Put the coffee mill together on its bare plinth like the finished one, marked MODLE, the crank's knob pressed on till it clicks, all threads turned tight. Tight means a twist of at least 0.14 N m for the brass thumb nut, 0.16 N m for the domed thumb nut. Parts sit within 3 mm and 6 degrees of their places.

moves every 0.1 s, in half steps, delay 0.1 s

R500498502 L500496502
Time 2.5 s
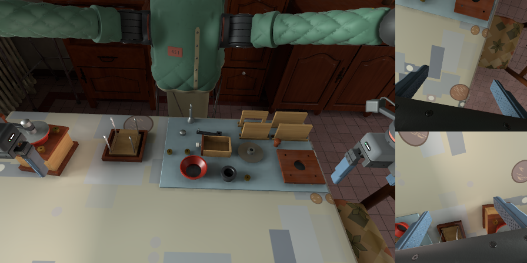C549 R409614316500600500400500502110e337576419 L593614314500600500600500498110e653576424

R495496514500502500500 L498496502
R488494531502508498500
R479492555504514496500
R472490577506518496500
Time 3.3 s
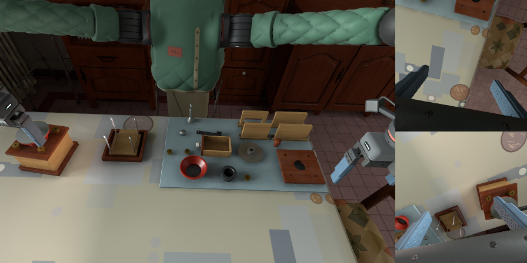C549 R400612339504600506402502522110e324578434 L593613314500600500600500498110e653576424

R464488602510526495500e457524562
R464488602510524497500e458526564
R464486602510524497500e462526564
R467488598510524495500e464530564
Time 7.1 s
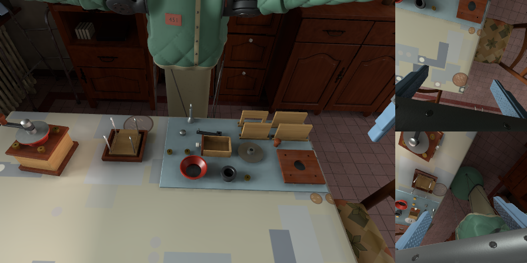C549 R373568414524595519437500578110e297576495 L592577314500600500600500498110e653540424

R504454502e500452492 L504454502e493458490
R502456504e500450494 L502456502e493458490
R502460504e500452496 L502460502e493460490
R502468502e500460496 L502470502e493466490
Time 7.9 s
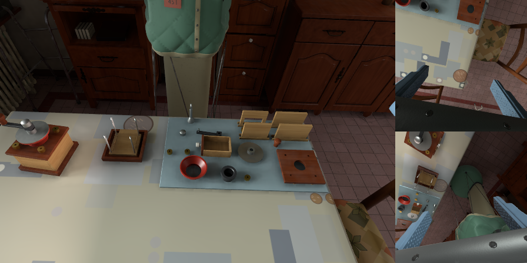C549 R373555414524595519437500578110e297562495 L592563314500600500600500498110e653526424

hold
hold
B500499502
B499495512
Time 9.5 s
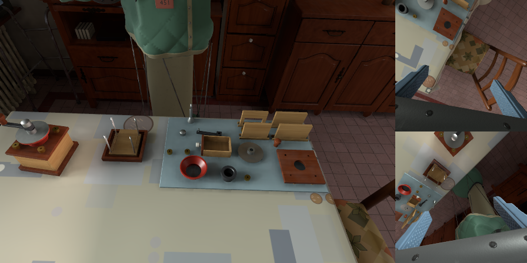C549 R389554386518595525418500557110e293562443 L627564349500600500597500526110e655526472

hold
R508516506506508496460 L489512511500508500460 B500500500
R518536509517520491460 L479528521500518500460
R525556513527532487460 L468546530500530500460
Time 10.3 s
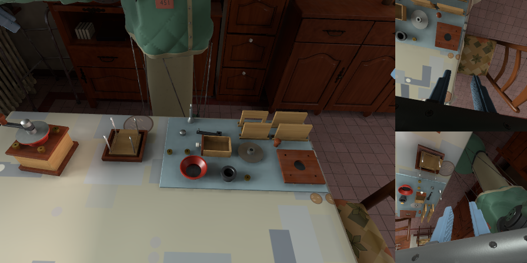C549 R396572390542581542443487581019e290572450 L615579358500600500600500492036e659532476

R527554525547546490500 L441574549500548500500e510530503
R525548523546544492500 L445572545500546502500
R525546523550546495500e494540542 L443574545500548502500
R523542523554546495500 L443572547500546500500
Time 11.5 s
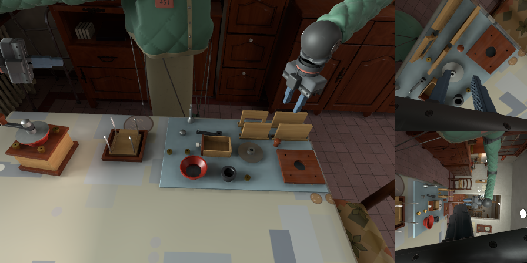C549 R406603402595515529511402516000e287597491 L576629387501600500538500408036e663549476

R488538507570542498500e506490574 L448568543500544502500
R484540507572540498500e506482572 L452562539500540500500
R480540507570538498500e506474570 L462548532500532500500
R475544509572540496500e508464573 L473534523500524500500
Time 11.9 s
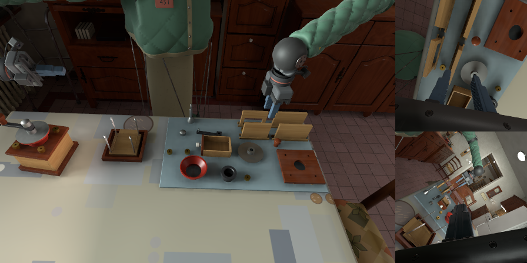C549 R402612403600505503506409459000e288596509 L565644396500600500508500400036e662554470

R471548510572540496500e508456571 L483520515500514500500
R467546514570540494500e511446563 L493508510500506502500
R463548516570540494500e511438559
R461548520566538494500e511432549
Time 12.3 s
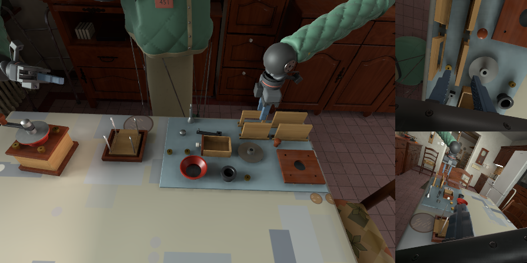C549 R395623405597506475483445419000e291586527 L561648399500600500498500400036e661556467

R459548522564538493500e512430545
R463544522556536493500 L500498500
R467538522548532493500
R475524519534522496500
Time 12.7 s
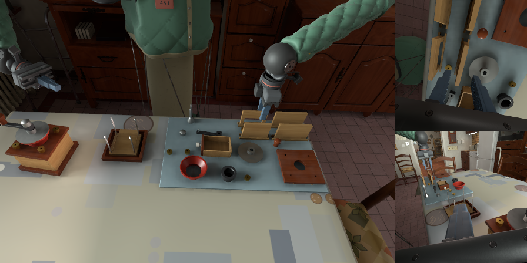C549 R387634409587517454456487411000e294571538 L561648398500600500498500400036e661557467

R485514513520512497500
R494506508508506498500
R498500504502502500500
hold
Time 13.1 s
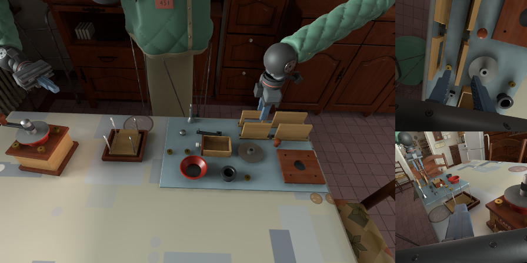C549 R383637411583522449448500414000e295564541 L561648398500600500498500400036e661557467

hold
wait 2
R504496502
R504494504 L504496504
hold
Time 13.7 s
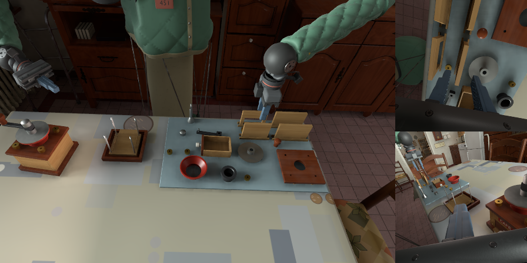C549 R384637411584522450448500414000e295564541 L561648398500600500498500400036e661557467

hold
hold
L500514502
L498532502
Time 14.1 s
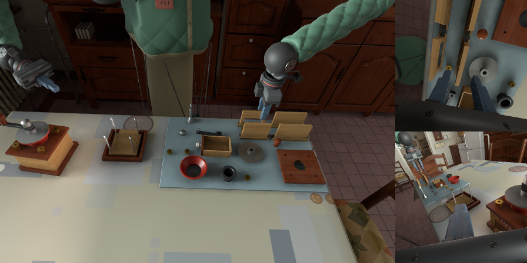C549 R384637412584522450448500414000e295564541 L562648399500600500498500400036e661557467

L500548502
L502556502e493520480
L502552502e491522479
L500548502e493522482
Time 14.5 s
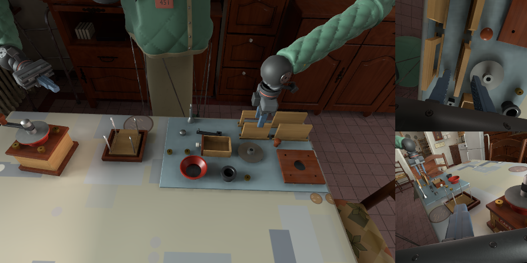C549 R384636412584522450448500414000e295563541 L561659398500600500498500400036e660561465

L500536502
L502520502
L502508502
hold
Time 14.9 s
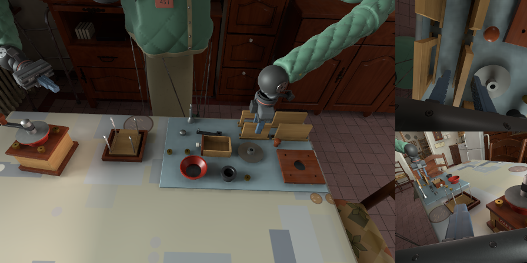C549 R384637412584522450448500414000e295563541 L561666399500600500498500400036e660565462

hold
L502498502500500500464
hold
hold
hold
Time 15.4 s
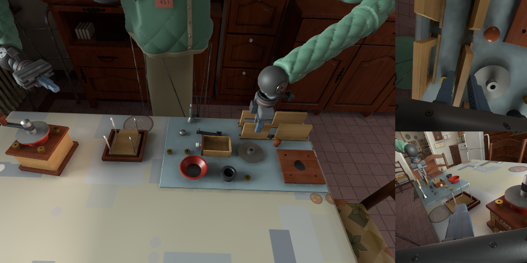C549 R384637412584522450448500414000e295563541 L561666398500600500498500400013e660565462

hold
hold
L500478502
L498460502
L490450501
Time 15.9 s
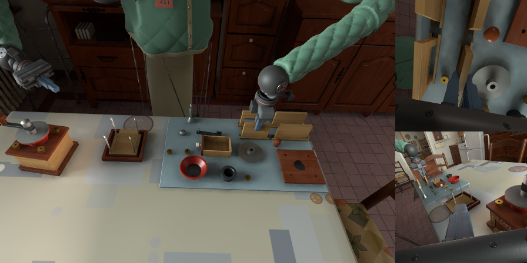C549 R384637412584522450448500414000e295563541 L561665398500600500498500400009e660564463

L478450499
L464452494
L453460489e473474452
L433464484e460474432
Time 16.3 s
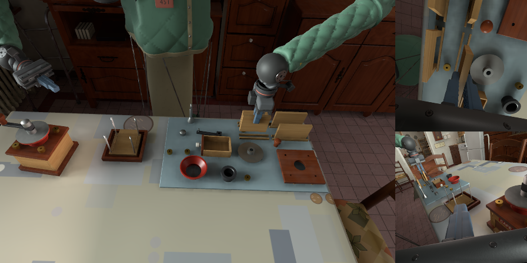C549 R384637412584522450448500414000e295563541 L557655398500600500498500400009e658560460

L417470483e448482417
L407474481e439486409
Re498506498 L403478481e433488408
R502496502 L401478481e429490410
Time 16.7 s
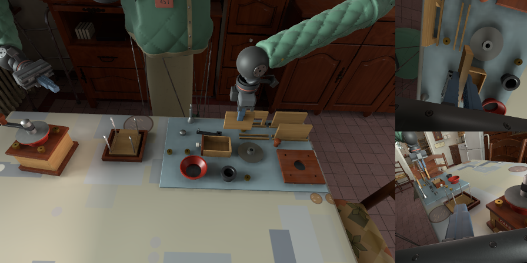C549 R384637411584522450448500414000e295563541 L539648393500600500498500400009e648555443

L399476481e423490412
L401476479e422490418
L399478481e414492419
L399476479e410490423
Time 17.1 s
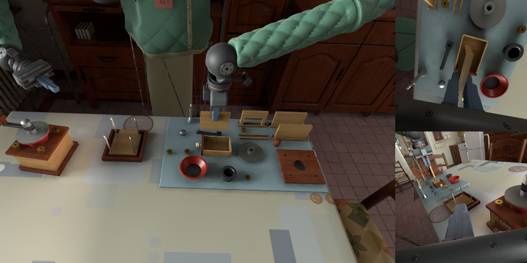C549 R384637411584522450448500414000e295564542 L517644389500600500498500400009e632552425

L401476481
L401476481
L401478481e407494439
L399476481e403490443
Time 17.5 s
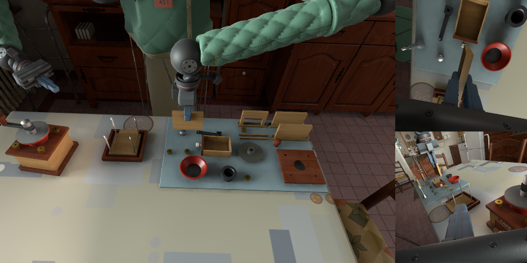C549 R384637411584522450448500414000e295564542 L494639383500600500498500400009e613550410

L401476479e405494449
L403478479e402500453
L399476479498500500500e400498455
L405480481e402502461
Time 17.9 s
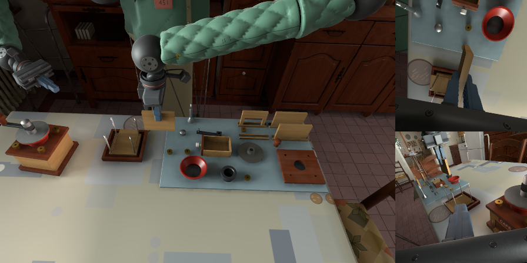C549 R384637411584522450448500414000e296564542 L472635378500600500498500400009e592548398

L409486483e408502467
L421496484
L433502486
L443514489
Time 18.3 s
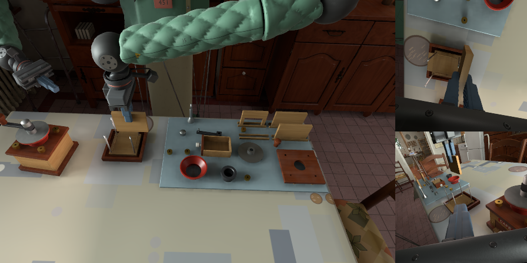C549 R383637411584522450448500414000e296564542 L452633374501600500498500400009e573548392

L450524491
L462536494e451526485
L474544497e459530488
L486558499e472538491
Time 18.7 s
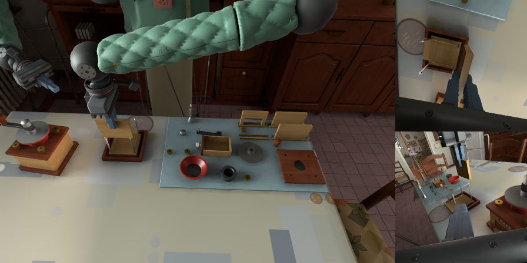C549 R384637411584522450448500414000e296563542 L441638371501600500498500400009e562552388

L496568500e478546491
L500568500e478548491
L500566502e482544493
L502550502e482538495
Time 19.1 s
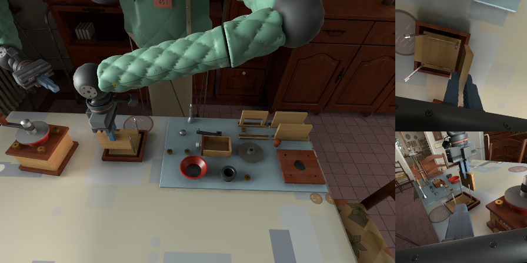C549 R384636411584522450448500414000e295563542 L438653371500600500498500400009e558560386

L502530504e490522497
L502510502
hold
L502496502
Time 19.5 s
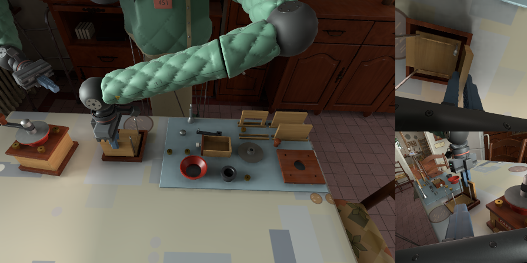C549 R384637411584522450448500414000e296564542 L438661371500600500498500400009e557565386

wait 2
L504500506
L506504508
L506504508
L504504508
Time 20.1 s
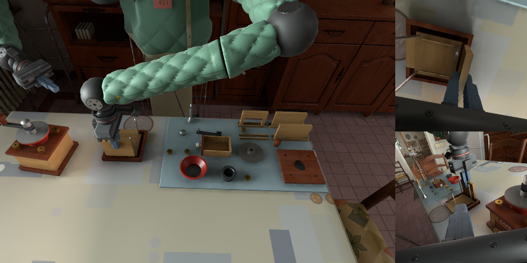C549 R384637411584522450448500414000e296564542 L439662372500600500498500400009e557565386

L502506506
L502506504
L502506502
L502508502
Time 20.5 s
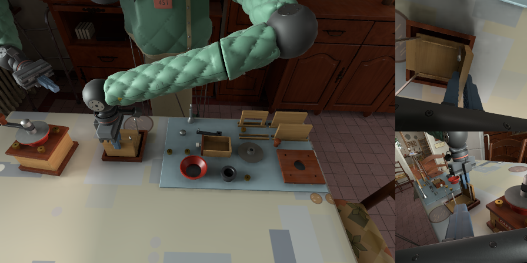C549 R384637411584522450448500414000e296564542 L439664372500600500498500400009e558566386

L502508502
L500506502
hold
L502496502
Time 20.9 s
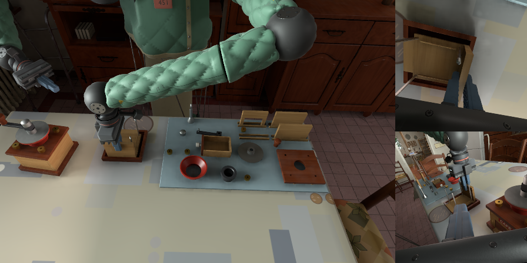C549 R384637411584522450448500414000e296564542 L439666372500600500498500400009e557568386

hold
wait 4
L500496502500500500540
L500498502500500500540
L502498502500500500540
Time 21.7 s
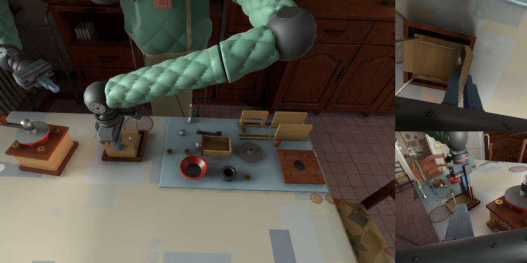C549 R384637411584522450448500414000e296564542 L439666372500600500498500400009e557568386

L502498502500500500540
L502496502500500500540
L502496502500500500539
hold
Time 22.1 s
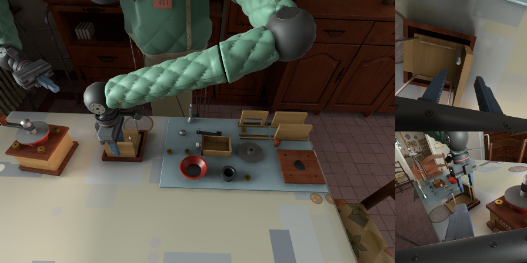C549 R384637411584522450448500414000e296564542 L439666372500600500498500400053e557568386

hold
hold
L512498505
L530496506
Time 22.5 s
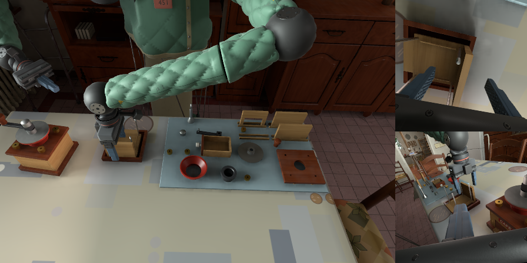C549 R384637411584522450448500414000e296564542 L439666372501600500498500400088e557568386

L554496509
L575496514
L591496515500502500500e575490518
L597496515e579486522
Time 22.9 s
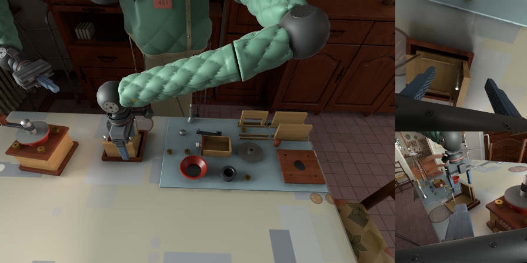C549 R384637411584522450448500414000e296564542 L450666374500600500498500400088e568567388

L599498517e583490527
L601496517e584492531
L603496518e590490537
L601496517500502500500e582492538
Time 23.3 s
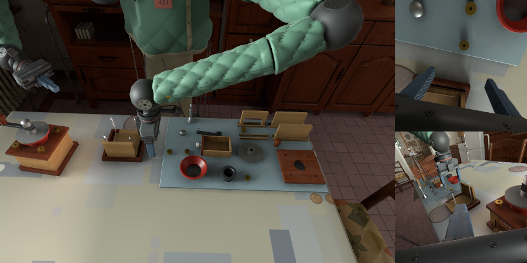C549 R384637411584522450448500414000e296564542 L471665377500600500497500400088e588564394

L601498517e584494543
L601494515e582492546
L601498517e581494550
L597496515e577490552
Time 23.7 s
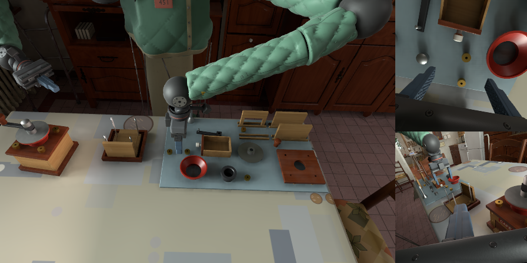C549 R384637411584522450448500414000e296564542 L494665380500600500496500400088e608561404

L585496515e566490548
L573498512e556498543
L556496509500502500500e542498534
L538498508e523500521
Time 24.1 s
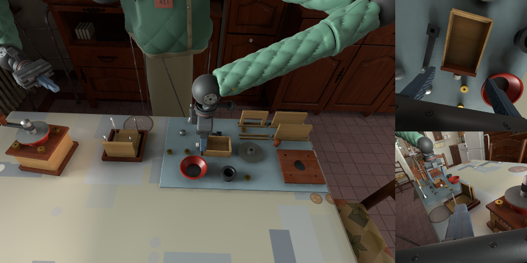C549 R384636412584522450448500414000e296564542 L513665383500600500496500400088e623559416

L520498505
hold
L502496502
hold
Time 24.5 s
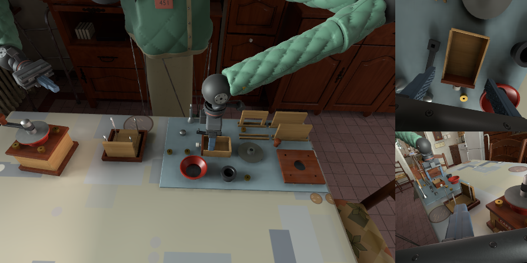C549 R384637411584522450448500414000e296564542 L518665384500600500495500400088e628559420

hold
L502508502
L504522502
L504532502
L502540502
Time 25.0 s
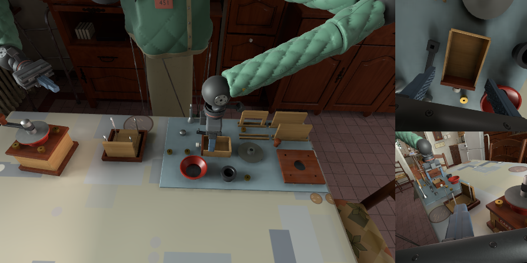C549 R384637411584522450448500414000e296564542 L518667384500600500496500400088e628561420

L502536502500500500500
L502526500e489516489
L502512502
hold
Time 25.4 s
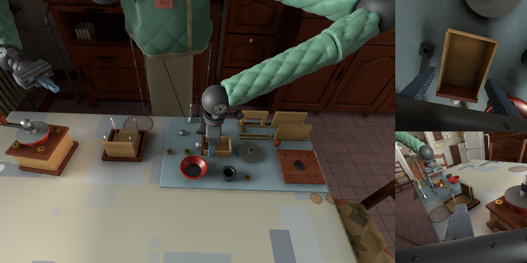C549 R384637411584522450448500414000e296564542 L518675384500600500495500400088e627565418

hold
L502498502
L500498500500500500471
hold
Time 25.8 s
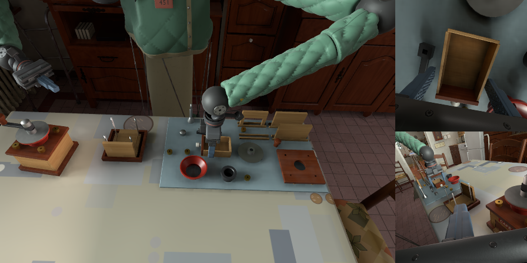C549 R384637411584522450448500414000e296564542 L518676384500600500495500400088e626566418

L502498502
hold
hold
hold
L498478502
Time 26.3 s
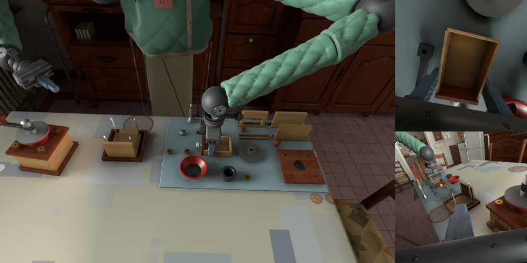C549 R384637411584522450448500414000e296564542 L518676384500600500495500400071e626566418

L494458504500504500500
L484448505500510500500
L472444504500516500500e477468485
L456448506500526500500e463466474
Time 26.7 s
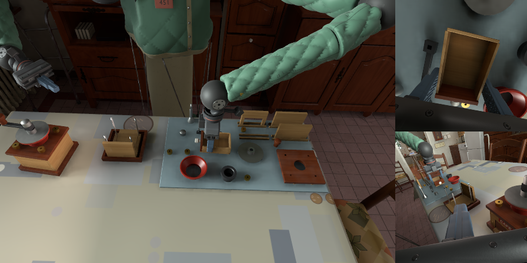C549 R384637411584522450448500414000e296564542 L516669384500600500492500400071e626562418

L441454509500534500500
L427458510500542500500
L413460513500550500500
L407462513500554500500e423482450
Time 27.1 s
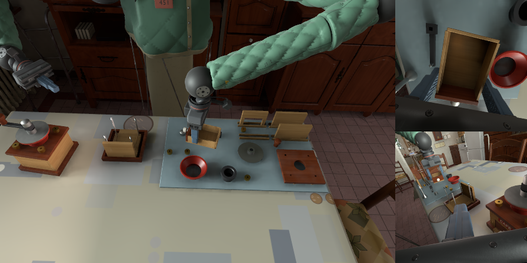C549 R384637411584522450448500414000e296564542 L504659385500600500467500405071e617555411

L401462515500556502500e416480451
L397460514500558502500e407484451
L401462515498556500500e408488455
L403462513498556500500e406490459
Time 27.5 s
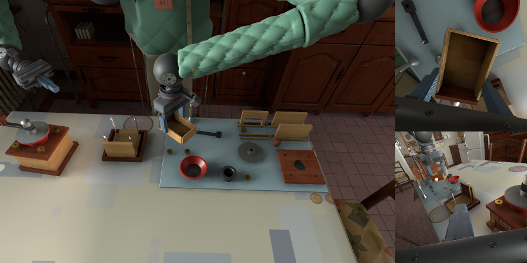C549 R384637411584522450448500414000e296564542 L482651388500600500431500428071e599551401

L399462515500558502500e406490463
L401462513500556502500
L405464515500554500500
L415470513500548500500
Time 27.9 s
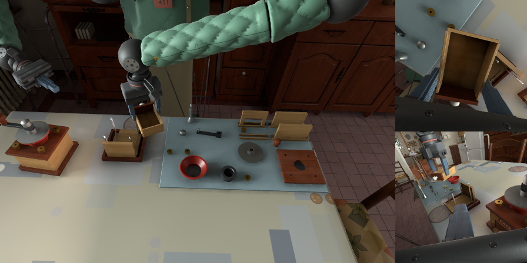C549 R384637411584522450448500414000e296564542 L460643390500600500407500463071e579548393

L431482510500540502500e431504482
L446496507498532502500
L462512508498524502500
L476532507500516500500
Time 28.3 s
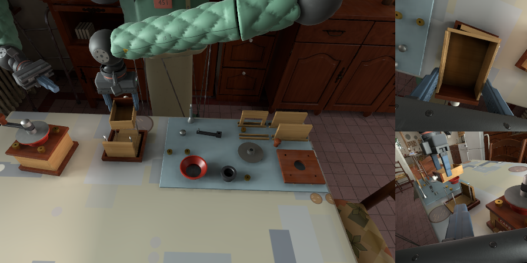C549 R384637411584522450448500414000e296564542 L444640392500600500400500494071e564548389

L488554503500508500500
L496576502e477548489
L500588502e479556489
L502586502e478554491
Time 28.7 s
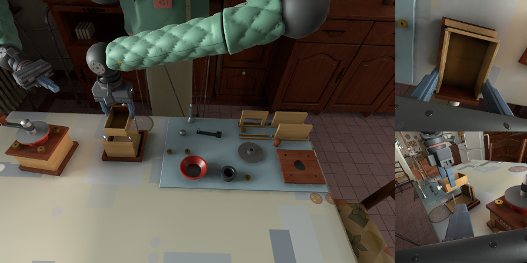C549 R384637411584522450448500414000e296564542 L440652393500600500400500502071e559555387

L502572502e482546493
L502552504
L500530502
L502514502
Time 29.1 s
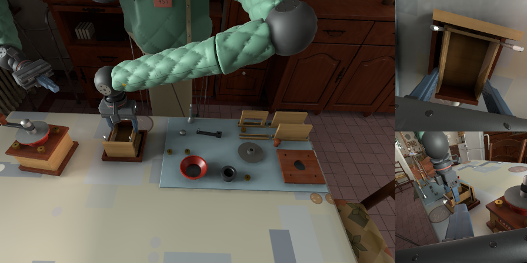C549 R384636411584522450448500414000e295563541 L440668393500600500400500502071e556565386

hold
hold
hold
L500502500500500506500
